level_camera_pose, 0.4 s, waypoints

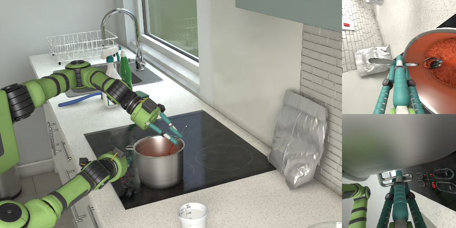R -179 647 1269, 25 28 93, 42 83 -36, 12. L -20 567 1225, 73 56 -39, -67 67 -32, 17. Camera 710, -2 37 93, 100 6 0
R455662567525528593542583464012 L495642556573556461433567468017

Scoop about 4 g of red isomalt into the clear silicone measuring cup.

R455662567525527593542583464000 L494650557566565463425560471000
